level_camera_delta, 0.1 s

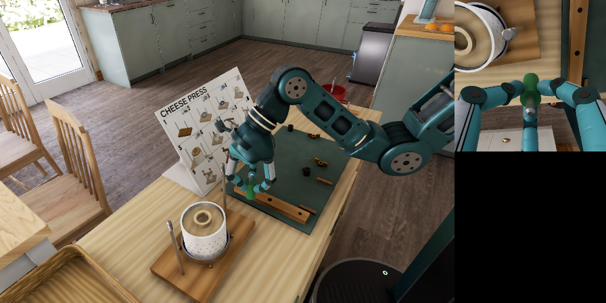R 42 431 432, -1 100 0, 95 1 32, 19, tips 0 -18 152, 16 9 151, -16 9 151. Base. Camera 626, -2 61 79, 100 3 0

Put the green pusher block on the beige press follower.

R453491470499498501485t500513494i485491491m515491491 B500500500
